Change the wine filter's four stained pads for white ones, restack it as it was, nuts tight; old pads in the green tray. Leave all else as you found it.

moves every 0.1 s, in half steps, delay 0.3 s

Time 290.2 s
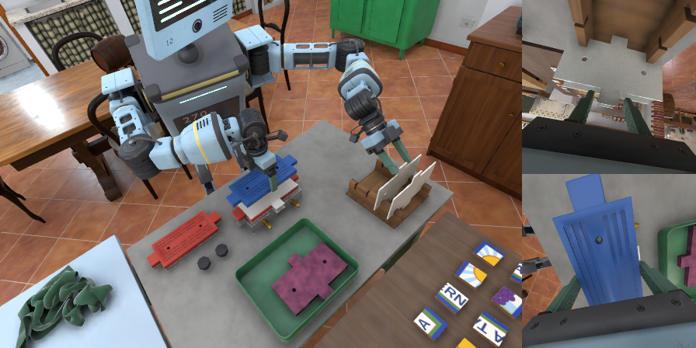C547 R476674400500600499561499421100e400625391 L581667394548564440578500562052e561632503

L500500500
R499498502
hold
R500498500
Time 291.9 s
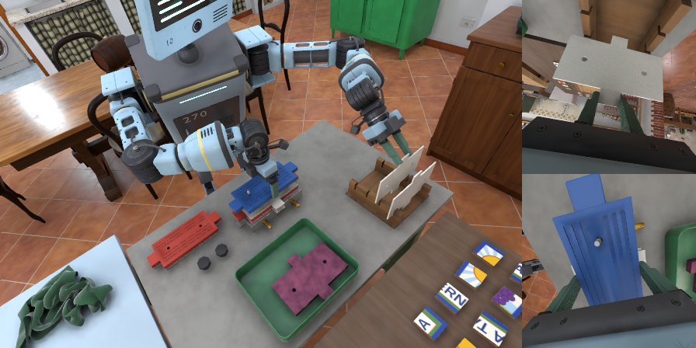C547 R476685400500600499561499421100e400631390 L579656396547565440578500562035e562629505

R500506500 L435494549513518487500
R500504500500500500510 L434496530520526479500
R500502500 L427500516526538469500
L415502509534548460500
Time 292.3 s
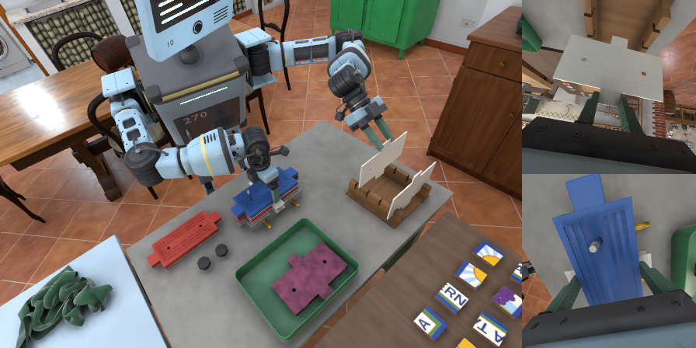C547 R476689400500600499561499421100e400633390 L566652408547565440582492556035e562627514

L408500504539554456500
R500498500 L408500504540556454500e494480452
R500488500 L408504504538556453500e490474444
R497472501 L408504504538556453500e487470438
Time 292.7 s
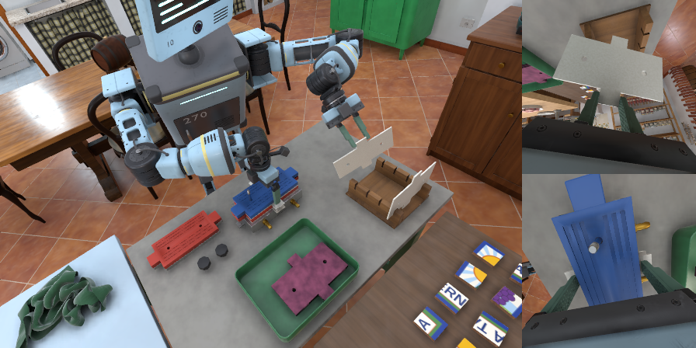C547 R476689400500600499561499421110e400633390 L548652410545567441589458520035e562625508

R489450495 L408506504537556455500
R474440489 L408506504537556455500
R442464476 L405510505538558453500
R411498461 L406512503539558456500
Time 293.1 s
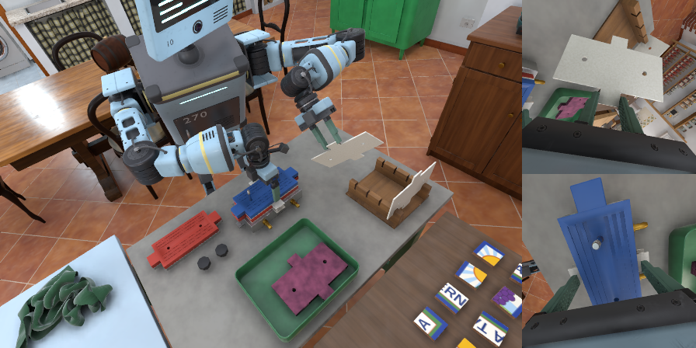C547 R475683400500600499561499421110e399630390 L528653411543569443566432468035e560619495

R395514454e394506470 L406516503538560458500e458466423
R391518452e387506477 L407516506536560457500e451462423
R390518453e386510486 L409518507536560457500e442466422
R388520452502500501500e384512494 L408522504536560457500e436468421
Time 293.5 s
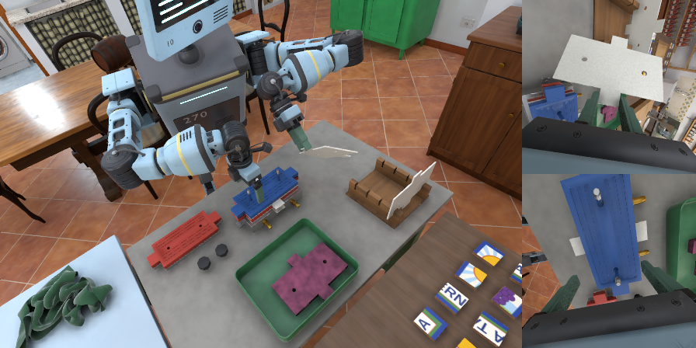C547 R458680392500600499561499421110e381629384 L508655411542572445519434427035e552613478

R388520452e390510503 L408524504536562457500
R390518453e395508510 L410522505535560458500
R394518455e395508518 L414522506533558462500
R397518458e406508522 L421522506531552465500
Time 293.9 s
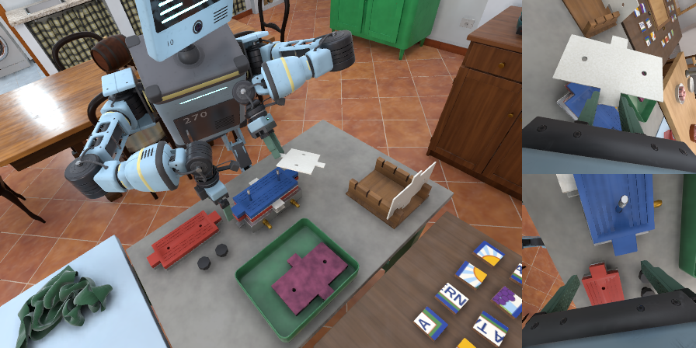C547 R434684381500600500561499421110e357631382 L487660412540574447463460416035e538606461

R416520465e427508523 L437522503525542471500
R437524473e448510520 L456524503518530478500
R468526483e475508510 L478528501509516489500
R489530495 L493528500504506498500
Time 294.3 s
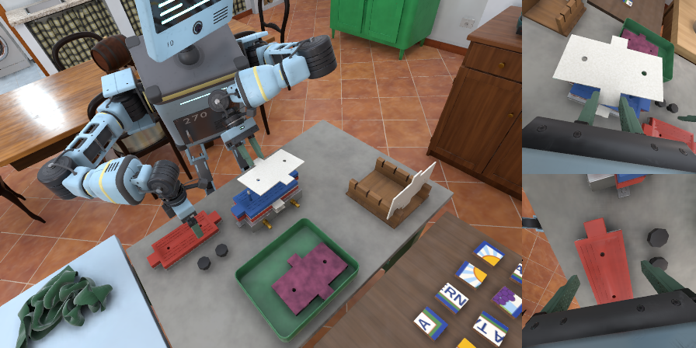C547 R413688372500600500561500421110e336633386 L470665412540576449426494433035e522602448

R500516500 L500516500
hold
hold
R500500500
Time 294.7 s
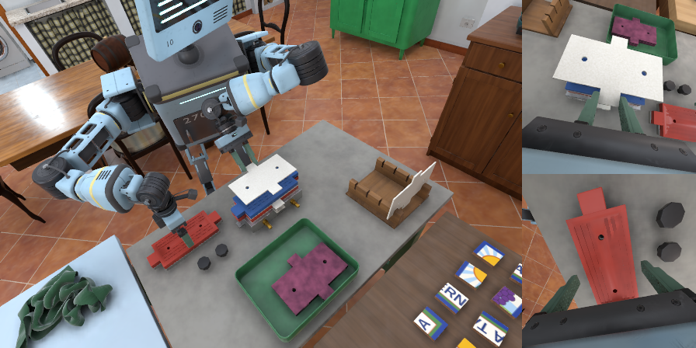C547 R408693370500600500561500421110e333635388 L467670412540577450421500438035e518604445

R500502500
R500508500 L500502500
R500516500 L500506500
R500528500 L500508500
R500536500 L500508500
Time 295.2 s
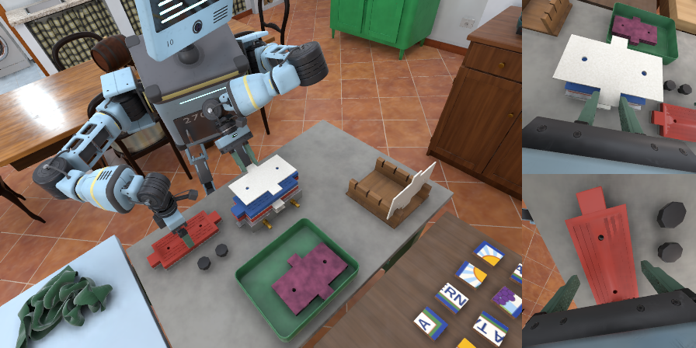C547 R408694370500600500561500421110e333635388 L467670413540577450422500438035e518604445

R500532500 L500510500
R500522500 L500512500
R500510500 L500508500
hold
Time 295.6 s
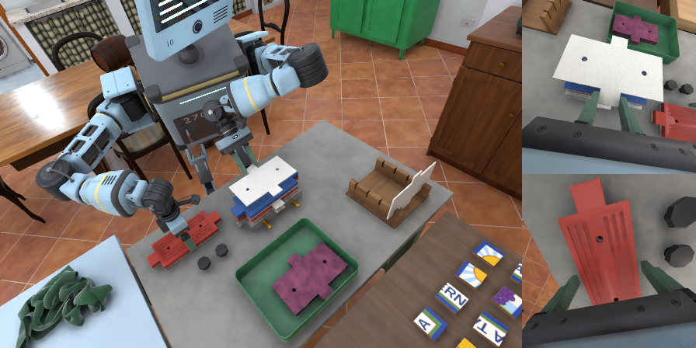C547 R408701370500600500561500421110e333638388 L467672412540577450422500438035e518606445

L500500500
R500500500500500500480
hold
hold
hold
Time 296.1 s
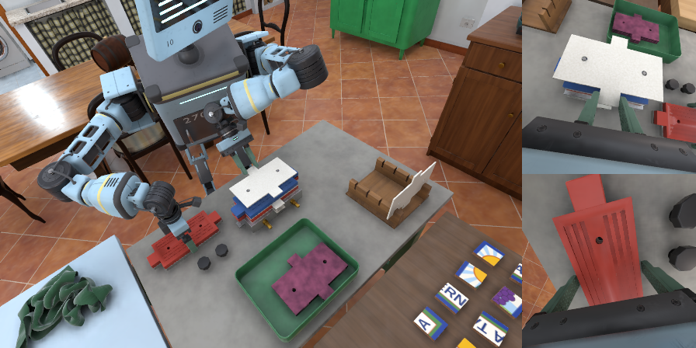C547 R408702370500600500561500421110e333639388 L467673412540577450422500438035e518606444

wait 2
L500508500
L500518500
L500530500
L500538500
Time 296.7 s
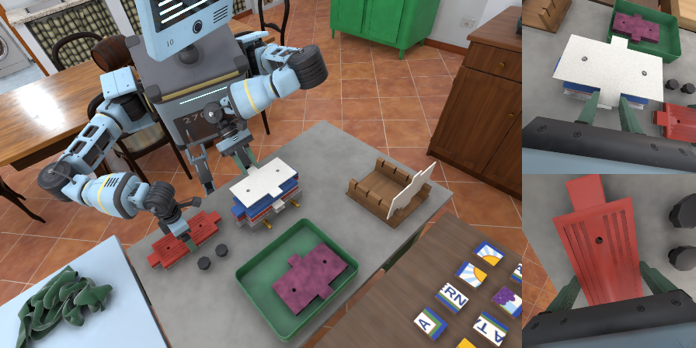C547 R408702370500600500561500421100e333639388 L467673412540577450422500438035e518607444

L500536500
L500528500
L499520502
L500512500
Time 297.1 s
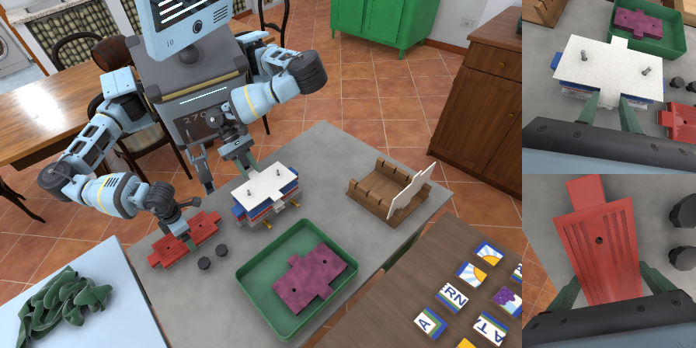C547 R408702370500600500561500421100e333639388 L467680412540577450422500438035e517611442

hold
L500502500502500501517
hold
hold
